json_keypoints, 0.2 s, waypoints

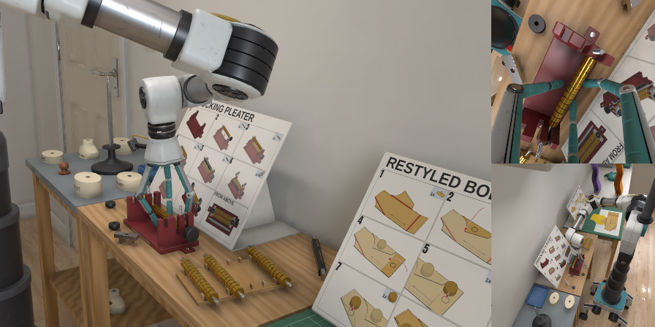R 380 62 28, 8 6 -99, 99 12 9, 40, tips 0 -27 200, 23 14 200, -23 13 199. Camera 4 -1041 500, 44 85 -28, 89 -45 3
{"arm": {"points": [370.0, 54.8, 147.9, 349.8, 58.9, 25.9, 409.4, 65.9, 31.1], "thumb": [0.0, -26.6, 199.6], "index": [22.9, 13.5, 199.6], "middle": [-22.8, 13.3, 199.4]}}

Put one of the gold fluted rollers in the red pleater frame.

{"arm": {"points": [371.0, 55.0, 150.0, 350.9, 59.0, 28.0, 410.2, 66.0, 33.2], "thumb": [0.0, -26.7, 199.5], "index": [22.7, 13.6, 199.7], "middle": [-23.1, 13.5, 199.6]}}
